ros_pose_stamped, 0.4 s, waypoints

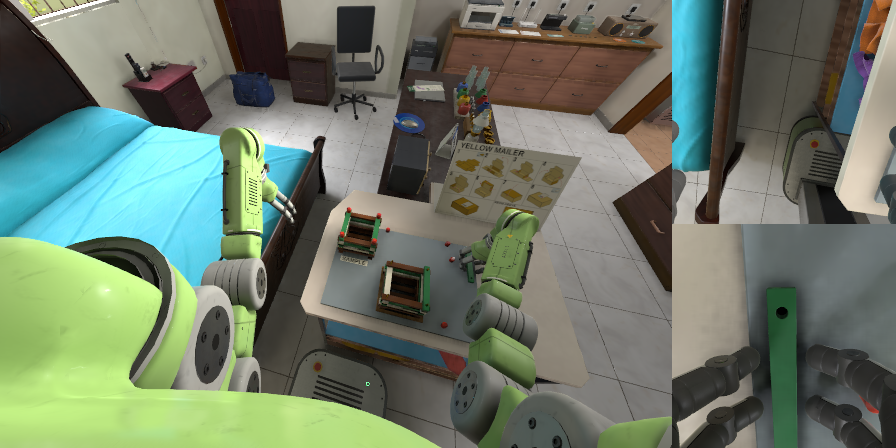R 573 -356 30, 0 0 -100, -4 100 0, 28, tips 18 -22 146, 18 22 146, -18 22 146, -18 -22 146. L 471 346 214, 0 0 -100, 18 -98 0, 126, tips 18 74 147, 18 -74 147, -18 -74 147, -18 74 147. Base. Camera 105 20 780, 56 16 -81, 27 -96 0
right_pose: {position: {x: 0.5735, y: -0.3562, z: 0.0295}, orientation: {x: 0.018, y: -1.000, z: 0.000, w: 0.000}}
right_gripper: {position: 0.0280}
right_thumb: {thumb_x: 0.0181, thumb_y: -0.0222, thumb_z: 0.1462}
right_index: {index_x: 0.0184, index_y: 0.0218, index_z: 0.1464}
right_middle: {middle_x: -0.0184, middle_y: 0.0215, middle_z: 0.1462}
right_ring: {ring_x: -0.0184, ring_y: -0.0221, ring_z: 0.1464}
left_pose: {position: {x: 0.4710, y: 0.3462, z: 0.2140}, orientation: {x: 0.996, y: 0.092, z: 0.000, w: 0.000}}
left_gripper: {position: 0.1261}
left_thumb: {thumb_x: 0.0184, thumb_y: 0.0740, thumb_z: 0.1466}
left_index: {index_x: 0.0184, index_y: -0.0741, index_z: 0.1465}
left_middle: {middle_x: -0.0184, middle_y: -0.0741, middle_z: 0.1465}
left_ring: {ring_x: -0.0184, ring_y: 0.0741, ring_z: 0.1465}
base: {forward: 0.0000, left: 0.0000, turn_left: 0.000}

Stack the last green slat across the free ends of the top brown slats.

right_pose: {position: {x: 0.5731, y: -0.3556, z: 0.0248}, orientation: {x: 0.022, y: -1.000, z: -0.001, w: 0.001}}
right_gripper: {position: 0.0252}
right_thumb: {thumb_x: 0.0181, thumb_y: -0.0202, thumb_z: 0.1462}
right_index: {index_x: 0.0184, index_y: 0.0196, index_z: 0.1462}
right_middle: {middle_x: -0.0184, middle_y: 0.0195, middle_z: 0.1461}
right_ring: {ring_x: -0.0184, ring_y: -0.0202, ring_z: 0.1463}
left_pose: {position: {x: 0.4708, y: 0.3462, z: 0.2141}, orientation: {x: 0.996, y: 0.090, z: -0.002, w: -0.001}}
